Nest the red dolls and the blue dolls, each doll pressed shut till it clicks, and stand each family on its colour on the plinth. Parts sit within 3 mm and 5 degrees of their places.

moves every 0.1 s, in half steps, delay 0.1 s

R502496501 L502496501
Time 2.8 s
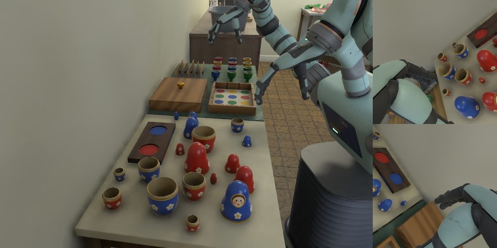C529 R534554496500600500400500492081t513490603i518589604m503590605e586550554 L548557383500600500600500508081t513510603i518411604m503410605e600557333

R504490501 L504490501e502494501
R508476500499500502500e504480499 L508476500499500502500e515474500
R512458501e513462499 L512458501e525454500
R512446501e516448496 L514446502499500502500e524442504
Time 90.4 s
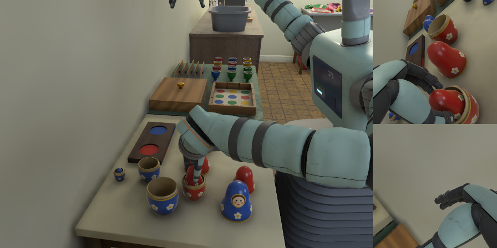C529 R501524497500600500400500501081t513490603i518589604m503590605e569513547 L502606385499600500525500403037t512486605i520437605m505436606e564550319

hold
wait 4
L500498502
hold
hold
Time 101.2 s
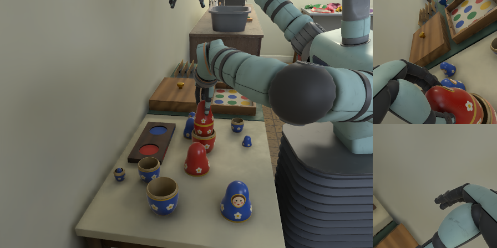C529 R501524497500600500400500501081t513490603i518589604m503590605e569513547 L511590437500600500525500403036t513487605i520438605m505439605e542539346

L502536498
L502534498
L504526500
L504518500
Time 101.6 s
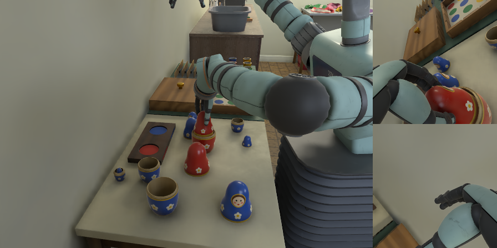C529 R501524497500600500400500501081t513490603i518589604m503590605e569513547 L511598437500600500525500403036t513487605i520438605m505439605e540544346

L502512498
L502506498
hold
Lt502479495m500509498
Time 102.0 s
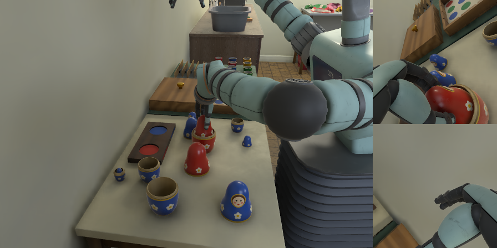C529 R501524497500600500400500501081t513490603i518589604m503590605e569513547 L511600437500600500525500403036t513487605i520438605m505439605e540545346

hold
hold
L502498500t501490498i499505499m500505499
Lt500501500i500501500m500501500
Lt500501500i500499500m500499500
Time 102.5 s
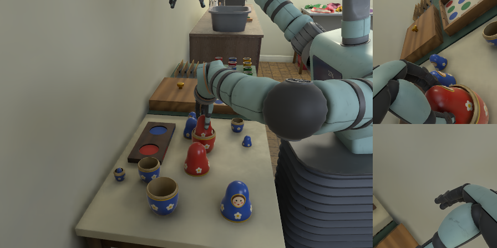C529 R501524497500600500400500501081t513490603i518589604m503590605e569513547 L511600437500600500525500403036t513487604i520438605m505438605e540545346

Lt500501500i500498500m500498500
Lt500501500i500497500m500497500
Lt500502500i500497500m500497500
Lt500504500i500496500m500495500
Lt500502500i500496500
